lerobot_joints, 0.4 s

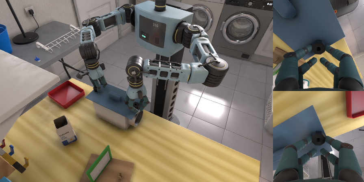R joints 85 10 -81 70 -93 98 -20, 509 -8 151, -8 1 -100, -17 -98 0, 28, tips 19 -22 131, 19 22 131, -19 12 129, -19 -12 129. L joints 86 54 -82 106 84 -97 30, 474 240 152, 3 8 -100, -93 37 0, 28, tips 18 22 131, 19 -22 131, -19 -11 129, -19 11 129. Torso joints 767. Base. Camera 840 606 756, -51 -51 -69, -71 71 -1
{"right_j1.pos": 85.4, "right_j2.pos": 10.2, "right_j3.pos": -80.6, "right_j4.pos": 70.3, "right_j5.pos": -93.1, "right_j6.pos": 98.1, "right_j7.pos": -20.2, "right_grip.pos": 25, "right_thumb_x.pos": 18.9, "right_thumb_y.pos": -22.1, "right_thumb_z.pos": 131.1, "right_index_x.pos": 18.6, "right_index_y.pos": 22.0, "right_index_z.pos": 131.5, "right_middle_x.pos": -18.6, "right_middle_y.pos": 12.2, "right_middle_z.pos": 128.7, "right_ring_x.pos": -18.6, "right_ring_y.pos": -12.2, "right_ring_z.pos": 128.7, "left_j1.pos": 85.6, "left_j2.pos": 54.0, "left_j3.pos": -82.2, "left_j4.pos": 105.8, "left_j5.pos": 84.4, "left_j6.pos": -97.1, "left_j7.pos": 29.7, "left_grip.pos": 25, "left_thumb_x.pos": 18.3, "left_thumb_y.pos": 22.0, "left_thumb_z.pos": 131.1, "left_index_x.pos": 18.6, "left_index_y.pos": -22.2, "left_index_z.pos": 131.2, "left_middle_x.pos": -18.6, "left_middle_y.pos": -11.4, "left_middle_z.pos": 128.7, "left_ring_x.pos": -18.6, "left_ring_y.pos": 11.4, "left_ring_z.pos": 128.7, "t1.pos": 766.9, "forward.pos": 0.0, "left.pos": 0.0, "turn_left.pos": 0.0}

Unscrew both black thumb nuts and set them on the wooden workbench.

{"right_j1.pos": 87.7, "right_j2.pos": 10.0, "right_j3.pos": -83.7, "right_j4.pos": 69.6, "right_j5.pos": -94.1, "right_j6.pos": 99.6, "right_j7.pos": -84.3, "right_grip.pos": 11, "right_thumb_x.pos": 18.8, "right_thumb_y.pos": -15.4, "right_thumb_z.pos": 129.6, "right_index_x.pos": 18.6, "right_index_y.pos": 10.9, "right_index_z.pos": 128.4, "right_middle_x.pos": -18.6, "right_middle_y.pos": 11.8, "right_middle_z.pos": 128.6, "right_ring_x.pos": -18.6, "right_ring_y.pos": -11.8, "right_ring_z.pos": 128.6, "left_j1.pos": 85.4, "left_j2.pos": 53.6, "left_j3.pos": -81.7, "left_j4.pos": 105.3, "left_j5.pos": 88.3, "left_j6.pos": -100.1, "left_j7.pos": 89.8, "left_grip.pos": 11, "left_thumb_x.pos": 18.2, "left_thumb_y.pos": 15.6, "left_thumb_z.pos": 129.8, "left_index_x.pos": 17.6, "left_index_y.pos": -14.8, "left_index_z.pos": 129.3, "left_middle_x.pos": -18.6, "left_middle_y.pos": -14.1, "left_middle_z.pos": 130.0, "left_ring_x.pos": -18.6, "left_ring_y.pos": 14.1, "left_ring_z.pos": 130.0, "t1.pos": 765.4, "forward.pos": 0.0, "left.pos": 0.0, "turn_left.pos": 0.0}
